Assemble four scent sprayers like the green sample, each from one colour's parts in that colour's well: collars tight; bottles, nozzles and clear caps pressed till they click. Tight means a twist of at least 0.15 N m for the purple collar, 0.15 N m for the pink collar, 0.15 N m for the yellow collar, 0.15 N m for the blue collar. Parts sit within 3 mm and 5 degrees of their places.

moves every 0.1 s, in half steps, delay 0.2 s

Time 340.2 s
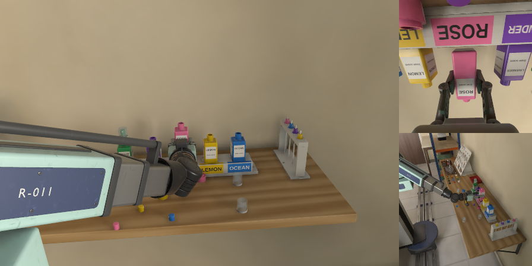C524 R488606473494509599400500494039e479590397

R500548500
R500544500
R500538500
R500528500
R500524500
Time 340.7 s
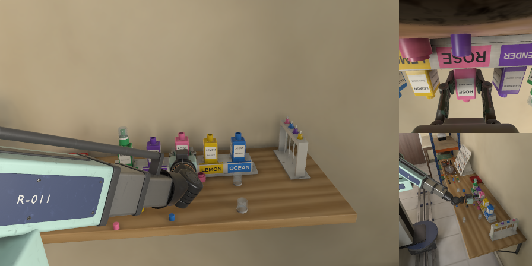C524 R488615473494509599400500494039e479598398

R500526500
R500524500
R500516500
R500508500
R500504500
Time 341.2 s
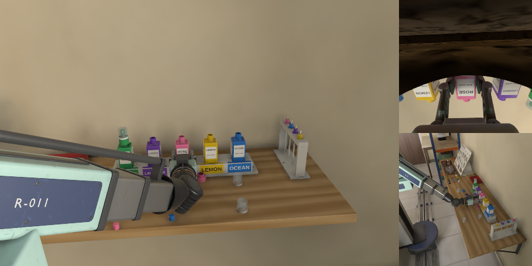C524 R488616473494506600400500494039e480600398

R500500498
hold
hold
R500500498496500500515
hold
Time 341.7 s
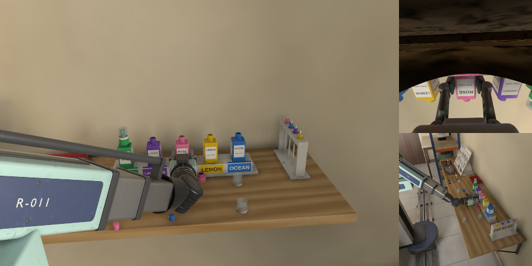C524 R488616473494507600400500494039e480600398

hold
hold
hold
hold
R501484474
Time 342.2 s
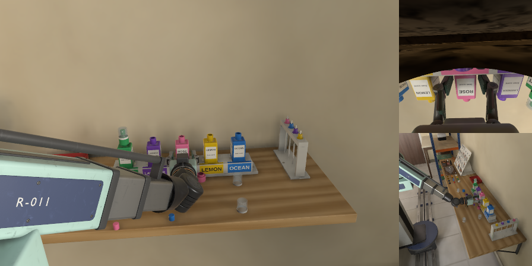C524 R488616472494509599400500494054e480599398

R503466450
R505436430496500500500
R505414432492500498500
R509392454484500498500
R516382478476498496497
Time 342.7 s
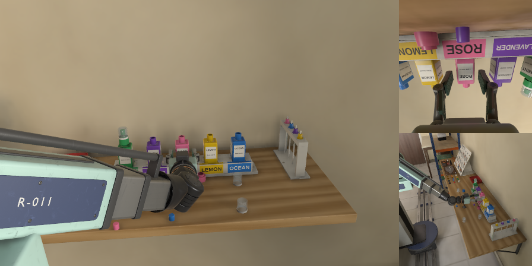C524 R488608463494511599400500494054e479590389

R546396501466498493500
R578420512456498491493
R610448514450498491500
R626466516446498491496
R636482517444498491500
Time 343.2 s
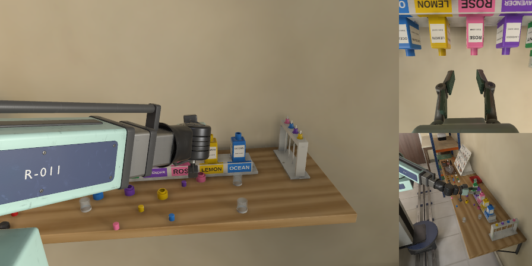C524 R497588461493532594400503492047e484566388

R640490517442498491497
R642498515442498491500
R642500515442498491496
R642504515444496491500
R640504515444496491497
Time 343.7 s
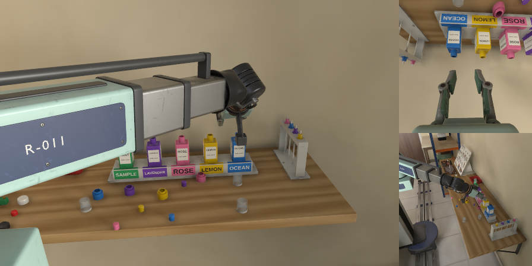C524 R525585465494568573401505488037e509546403

R640504515444496491500
R638506515442494491496
R638506515440494493500
R636508515438494493500
R610512510442494495500
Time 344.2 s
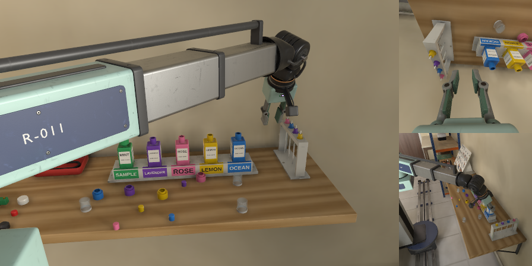C524 R558586468497593535402504481028e542533430

R576518505448494495500
R538518503462496497500
R518514500476496498500
R506508500488498498500
hold
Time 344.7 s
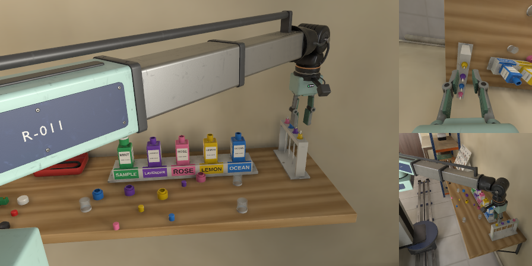C524 R574589470499600502403500477028e557532450

hold
hold
hold
R500518500
R500536502
R500548502
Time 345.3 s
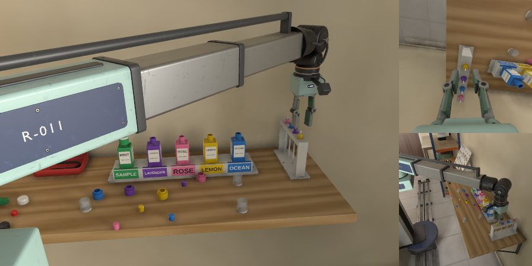C524 R574590470500600500403500476028e557533452

R500548502
R498532500
R500518500
hold
hold
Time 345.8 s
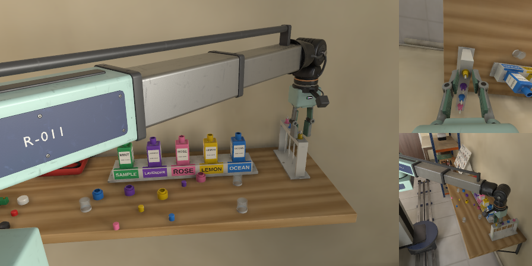C524 R574598470500600500403500476028e557540452

R500500500500500500471
hold
hold
hold
hold
hold
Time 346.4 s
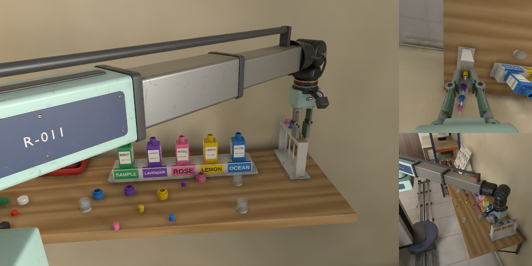C524 R574598470500600500403500476011e557541452

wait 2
R500470500
R500438500
R500402500
R500384500
R500376500
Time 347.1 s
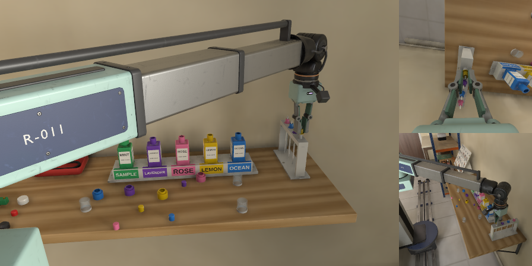C524 R574590470500600500403500476010e557533452

R492378500
R456404503
R416440506
R380472510
R368490511
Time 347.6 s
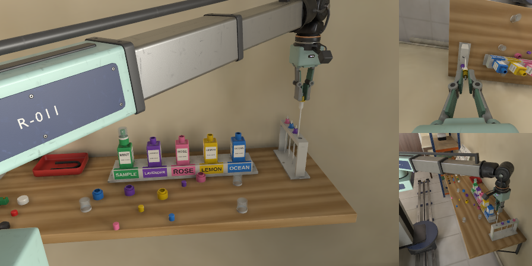C524 R569568470500600500403500476010e552513452

R362498511
R362500511
R360500511
R360500511
R360500511
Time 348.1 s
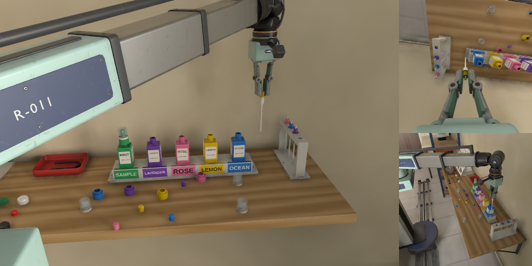C524 R540566473501600500403500476010e525512453

R366500511
R386500510
R410500508
R444500505
R468500503
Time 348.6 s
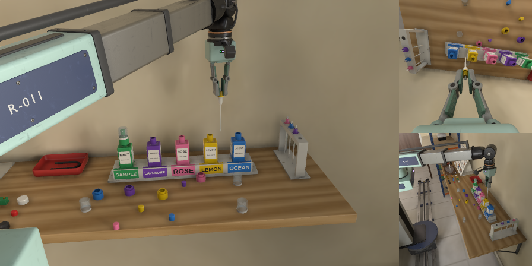C524 R513566475501600500403501476010e501513453

hold
hold
hold
R500518500
R500538500
R500566500
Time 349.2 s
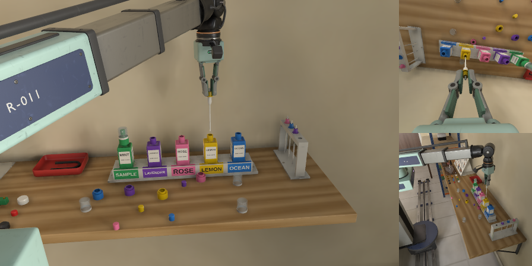C524 R509566475500600500403500476010e497513454

R500584500
R500594500
R500596500
R500584500
R500568500
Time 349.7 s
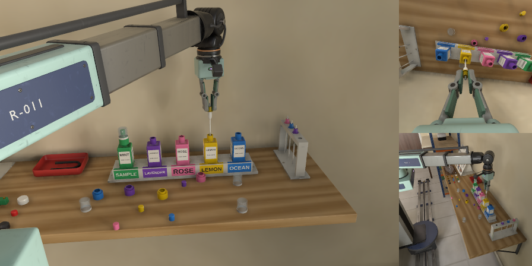C524 R509579475500600500403500476010e497524453

R500554500
R500544500
R500532500
hold
R500506500
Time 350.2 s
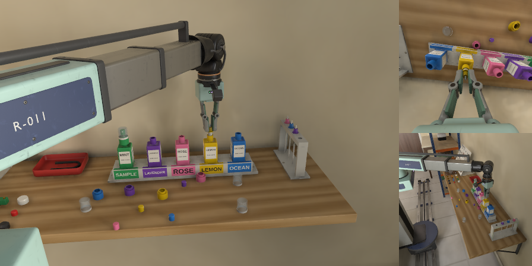C524 R509595475500600500403500476010e497538453

hold
hold
R500502500500500500513
hold
hold
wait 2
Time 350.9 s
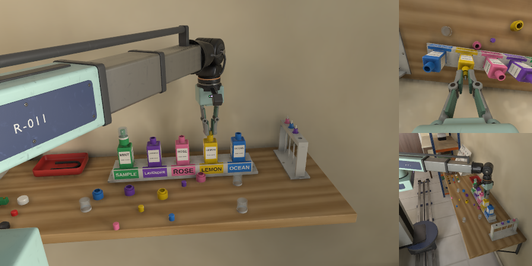C524 R509596475500600500403500476018e497539453

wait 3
R500470500
R502442500500498500500
R514418504500486500500
R530420511500470500500
R556448521500444500500
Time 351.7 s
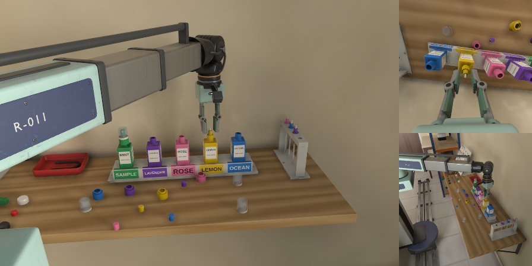C524 R509591475500600500403500476023e498532453

R575478529500424500500
R587502534500410500500
R593510536500406500503
R593512536500404500500
R593512536500402500500
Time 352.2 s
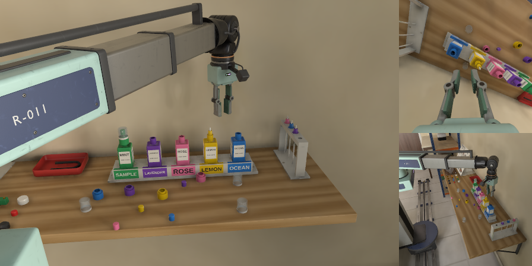C524 R522583480500600500425500434023e512527460

R593512536500402500500
R593512536500402500500
R593512536500404500500
R593514536500404500500
R593514536500404500500
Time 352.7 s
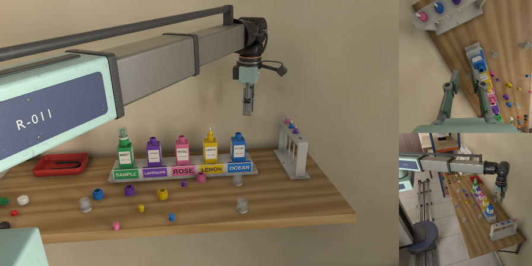C524 R542585488500600500486500401026e530529468

R593512536500404500500
R593510534500404500500
R589510534500406500500
R575510529500420500500
R560508521500440498500
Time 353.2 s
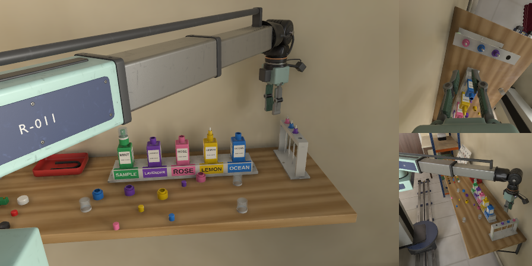C524 R560588495499600500548500412026e546531475

R536504513502462498500
R518502506502478500500
hold
R502500502
hold
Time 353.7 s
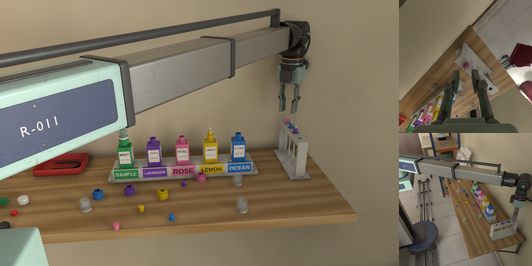C524 R572589499500600500580500440026e557533480

hold
hold
R500518500
R500536500
R500550500
R500548500
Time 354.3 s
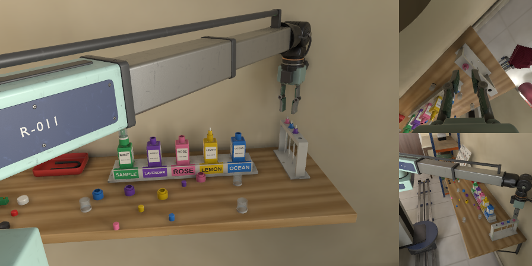C524 R572591499499600500581501441026e557533480

R500534500
R500518500500500498500
hold
hold
hold
